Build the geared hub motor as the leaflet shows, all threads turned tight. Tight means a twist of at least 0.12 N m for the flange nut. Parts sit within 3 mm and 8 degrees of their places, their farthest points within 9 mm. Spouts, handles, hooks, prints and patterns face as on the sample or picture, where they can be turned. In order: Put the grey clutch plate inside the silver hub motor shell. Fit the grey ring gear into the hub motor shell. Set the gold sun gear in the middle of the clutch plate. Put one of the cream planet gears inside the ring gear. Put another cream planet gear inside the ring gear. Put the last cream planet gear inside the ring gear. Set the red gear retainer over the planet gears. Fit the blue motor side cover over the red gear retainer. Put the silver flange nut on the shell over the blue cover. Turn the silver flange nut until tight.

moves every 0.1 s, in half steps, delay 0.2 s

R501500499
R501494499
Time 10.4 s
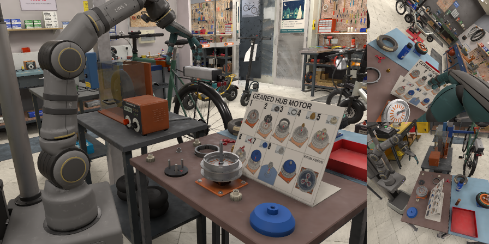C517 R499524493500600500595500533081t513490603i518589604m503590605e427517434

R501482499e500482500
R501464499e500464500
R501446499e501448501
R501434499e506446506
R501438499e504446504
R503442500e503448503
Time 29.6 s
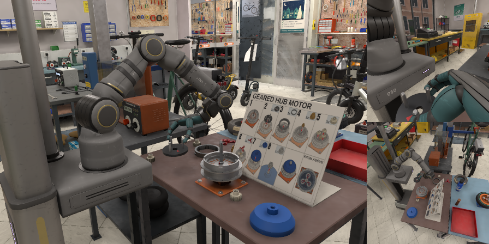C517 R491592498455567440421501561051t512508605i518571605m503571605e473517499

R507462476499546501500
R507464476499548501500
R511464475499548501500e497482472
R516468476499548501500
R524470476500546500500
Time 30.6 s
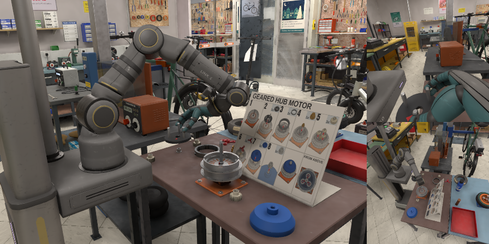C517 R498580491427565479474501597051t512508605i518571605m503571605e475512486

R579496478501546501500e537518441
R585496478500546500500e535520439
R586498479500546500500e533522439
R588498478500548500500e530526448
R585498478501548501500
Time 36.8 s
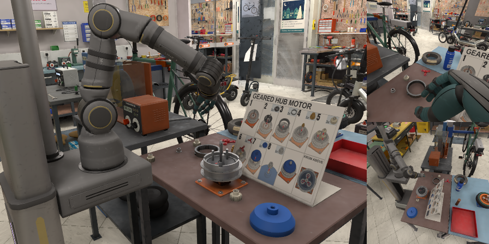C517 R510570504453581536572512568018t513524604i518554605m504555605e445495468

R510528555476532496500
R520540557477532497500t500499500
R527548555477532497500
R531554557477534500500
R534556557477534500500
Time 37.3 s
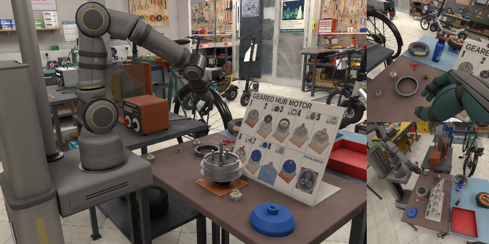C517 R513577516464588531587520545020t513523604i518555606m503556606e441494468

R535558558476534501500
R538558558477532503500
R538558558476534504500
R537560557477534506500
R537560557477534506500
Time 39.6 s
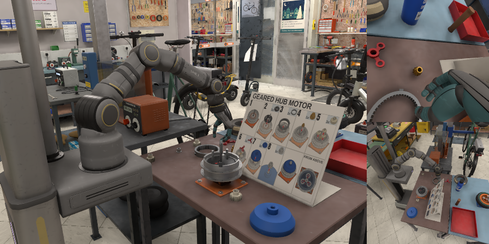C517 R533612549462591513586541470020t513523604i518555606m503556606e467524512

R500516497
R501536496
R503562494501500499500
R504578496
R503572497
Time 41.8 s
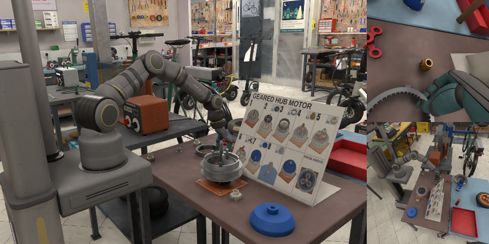C517 R534628548463592514587540470004t515533605i516550604m503549604e470531514

hold
R500484500
R500464500
R500428500
R501396499
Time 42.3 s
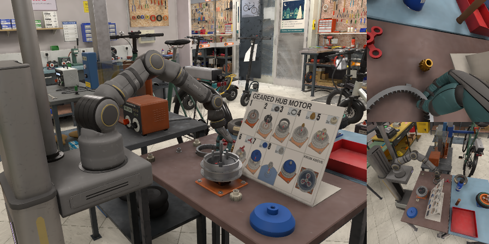C517 R534626548463592513587540470005t515533605i516551604m503550605e470530514

R501368499
R501358496
R501356493
R503358489501502501500e476454473
R503360477501504501500
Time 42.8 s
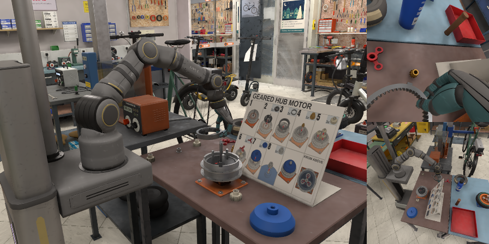C517 R534599548463592513587539470004t516534605i516552604m503550605e465519509

R501364465501506501500
R502374439501510501500
R503386421501514501500
R503406398501516501500
R503426384501518501500
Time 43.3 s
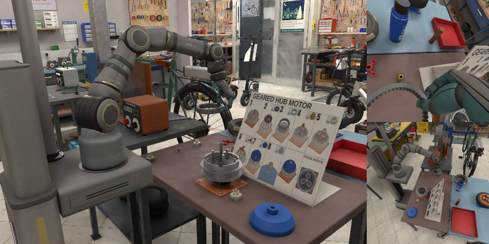C517 R534574540464592516585539465004t516534605i516552604m503550605e459509501

R503450370501520501500
R503468364501522501500
R503482361501524501500
R505492360501524501500
R503502361503524500500
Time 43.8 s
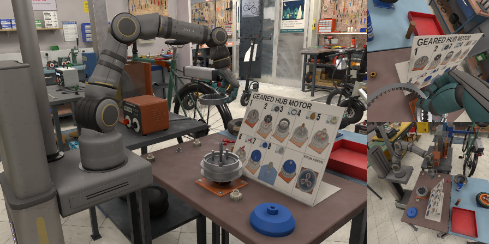C517 R535564514467592522579539453004t516534605i516552604m503550605e454500488

R503512361501524499500
R502530368501522499500
R503552378501520501500
R502580400501516501500
R502602422501512501500
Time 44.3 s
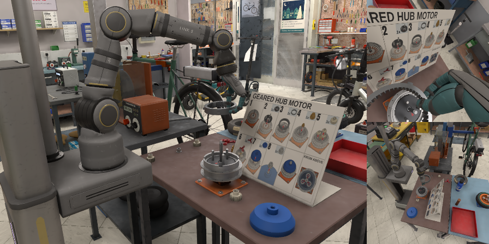C517 R536570483472592528570539440004t516534605i516552604m503550605e452497479

R500614452500508500500
R501614473
R500596489
R500570497
R499538499
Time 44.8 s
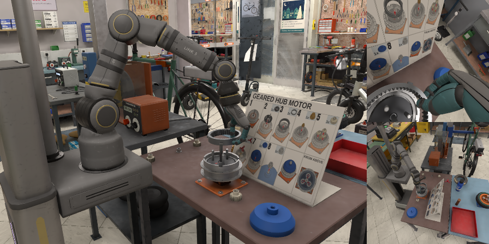C517 R536593475474592529567539437004t516534605i516552604m503550605e460501483

hold
hold
hold
hold
hold
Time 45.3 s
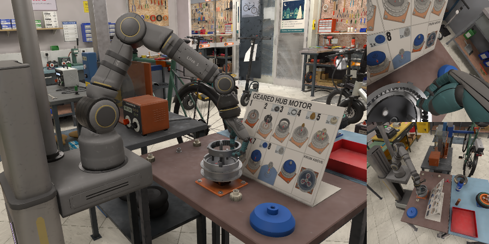C517 R536596475474592529567539437004t516534605i516552604m503550605e462502484

R501496501
R500496503
hold
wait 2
R500506500503492503500
R497516500503482506500
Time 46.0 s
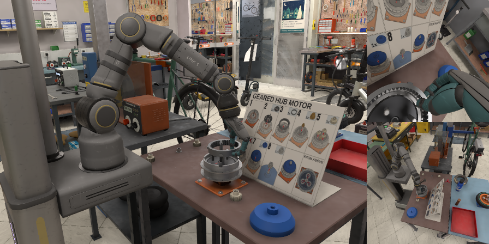C517 R536596475474592529567539437004t516534605i516552604m503550605e462502484

R496524501504474507500
R494526503503472508500
R497516503503480506500
hold
R500500500
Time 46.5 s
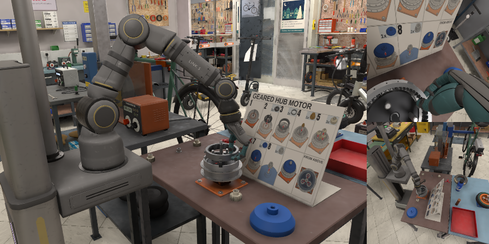C517 R535601475466591525574542448004t516534605i516552604m503550605e465504483

hold
hold
R500496500
hold
R500500500
R501506499501498501500
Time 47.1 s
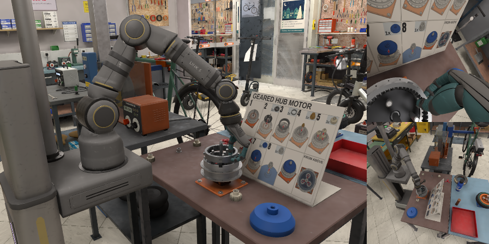C517 R535601475466590525575543449004t517534605i516552604m503550605e465504483

R501512499
R501510499499498499500
R500506500494500497500
R499502501490500493500
R497500503489500491500
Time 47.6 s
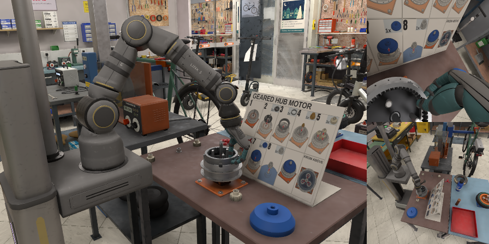C517 R535604475466591524576541449004t517534605i516552604m503550605e466504484

R497498503489500491500
R499498501492500494500
hold
hold
hold
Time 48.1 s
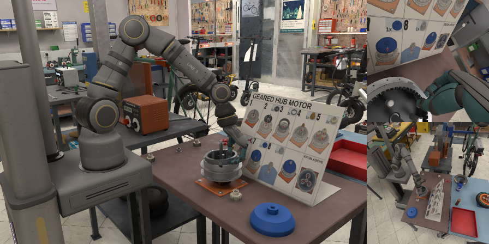C517 R535604476471594516578533446004t517534605i516552604m503550605e464504487

R500500500500500500500t500522490i501487495m501492496
R500498500t500508498i500495499m500497499
R500488500t500499500i500501500m500501500
R500476500t500499500i500502500m500502500
R501468499t500499499i500502500m500503500
R500466500t500498500i500502500m500503500
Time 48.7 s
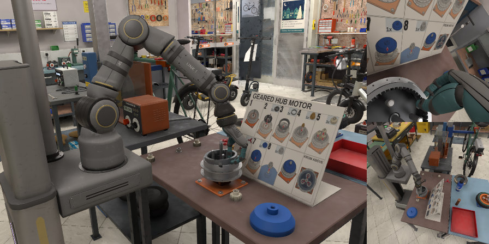C517 R535603476472595516578532446007t517532605i516554605m503550605e463503487

R500478500t498491500i501505501m500505501
R500488500t497492500m501503501
Ri501502500m501502500
Rt498497500i501499500
Ri501497500
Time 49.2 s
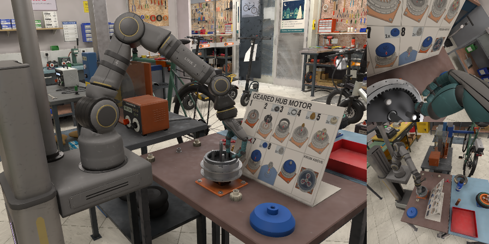C517 R535598475471594516578533446019t515525605i517558605m503555605e461502485

Rt499499500
hold
R503500500
hold
hold
hold
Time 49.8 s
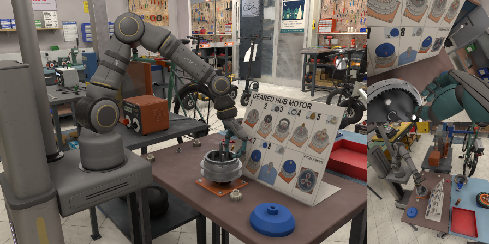C517 R535598475471594516578533446019t513523605i518555605m504555605e461502485

R501486501t499497500i500502500m500503500
R499468504t499495500i500505500m500506500
R497446517499500499500
R493436533497498497500
R487448566496496493500m500501500
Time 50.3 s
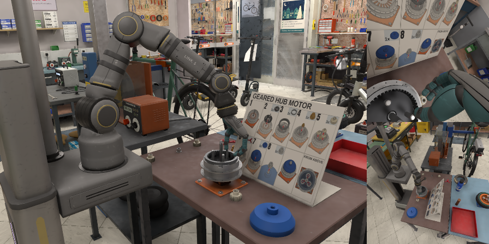C517 R535594476472595516578532446028t512519605i518559605m504560605e459501484

R480468596494494492500
R473492620494492489500
R471508630493492487500
R471516633493492487500e474510548
R470520634493492487500e476516558
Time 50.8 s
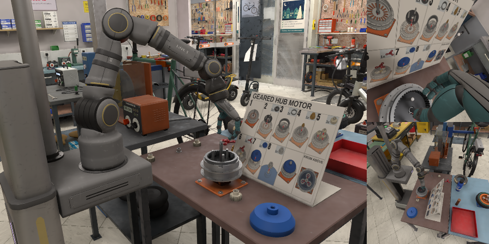C517 R531588495478597511582525448030t512518605i518560605m504561605e451499486

R470520634494490486500e477522562
R471520633494490486500
R477522633494490486500
R488524633494492486500
R511532627496492487500
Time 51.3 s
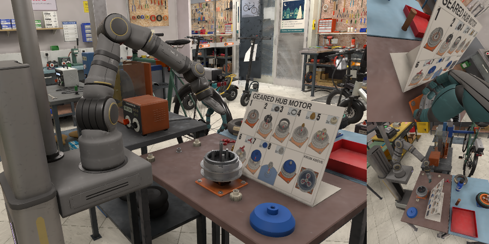C517 R525592523487599505587514453030t512518605i518560605m504561605e446503499

R534540619496492487500
R566548598497492489500
R588552579497492489500
R603552558499494490500
R605548543499496493500
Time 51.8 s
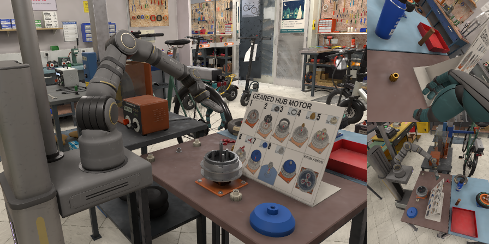C517 R532600547496600501590504458030t512518605i518560605m504561605e451518516

R590540528500496494500
R568528517
R540516509
hold
hold
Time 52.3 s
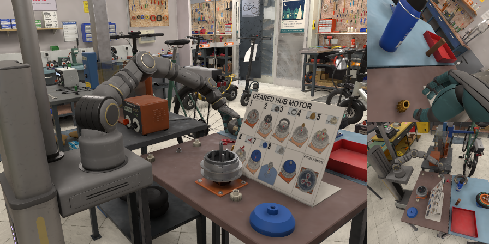C517 R549608554499600500592501460030t512518605i518560605m504561605e464534520

hold
hold
hold
R501498499
R501496499
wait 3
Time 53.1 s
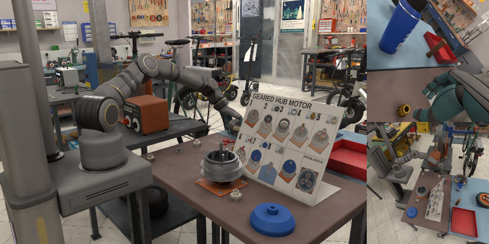C517 R550608555499600500592501460030t512518605i518560605m504561605e464534520

R501516496499502499500
R501536496
R501564496
R500578497501502499500
R500574497
R500556497
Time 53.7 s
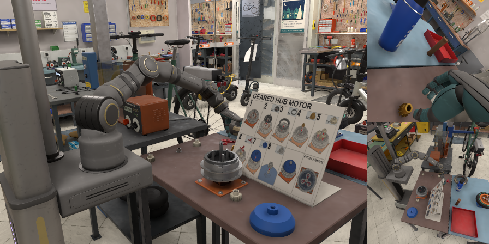C517 R550615554500600499591500459030t512518605i518560605m504561605e465539522

R500532497
hold
hold
hold
hold
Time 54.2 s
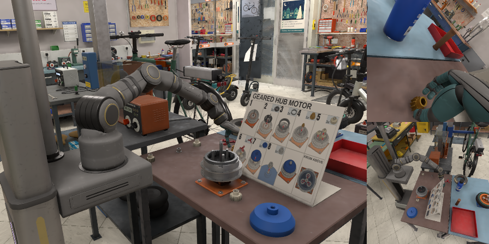C517 R550624554501600500591500459030t512518605i518560605m504561605e466543523

R503500500t500506500i500495500m500495500
Ri500489500m500489500
Rt500506500m500489500
R500500500t500505500i500494500m500495500
Rt500505500i500497500m500497500
Rt500502499i500498499m500499500
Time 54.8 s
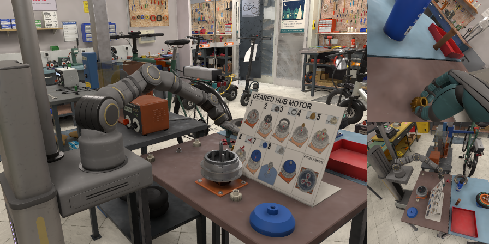C517 R550625554501600500591500459014t512524605i518551606m504551605e466544523

Rt501506498i500494498m500498499
R501498499t501511496i499492497m500497498
R500484497t502512496i499492497m500497498
R499466496t502512496i499491497m500497499
R489440489500502500500
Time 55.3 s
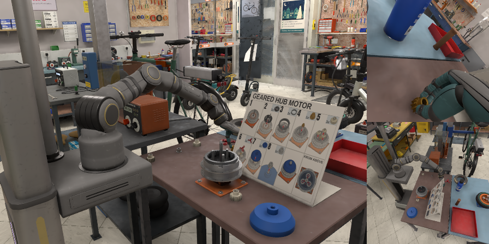C517 R550624554501600500591500459010t512527604i517550605m503550604e466543523

R479418479500504500500
R466400469500506500500t501510497m500496499
R459390462500506500500
R455386457499508501500
R452386455499508501500
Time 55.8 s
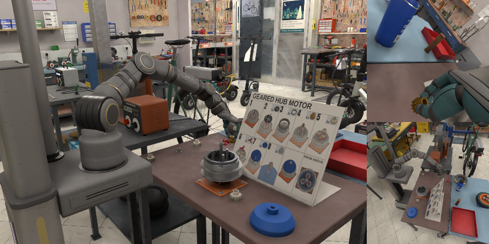C517 R545608550501600501590499456010t512527604i517550605m503549605e459529520

R452388449499508501500
R452394443500508500500
R455406429499512499500
R459420414497514500500
R466444395497516500500
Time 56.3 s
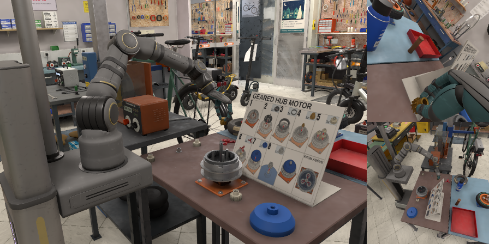C517 R535585539501600501587499451010t512527604i517549605m503549605e448511510

R475468381499516501500
R480492373499516501500
R486506370499516501500
R488514371497516500500
R490516374499518499500
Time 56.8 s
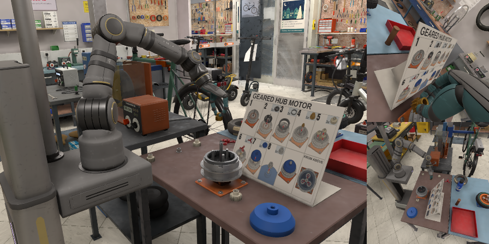C517 R530578515501600500581499442010t512527604i517549605m503549605e442501495

R492516378499518499500
R492516387499516499500
R493514408499512501500
R496510434499508501500
R499504462
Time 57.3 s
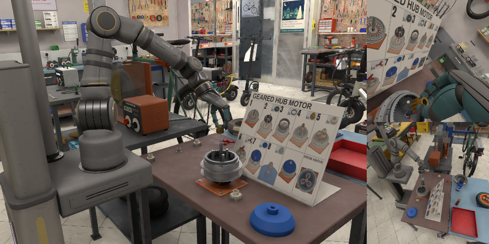C517 R528582490502600499574498433010t512527604i517549605m503549605e441496484

Rt500506499i500494498m501498499
hold
hold
Rt501508498
hold
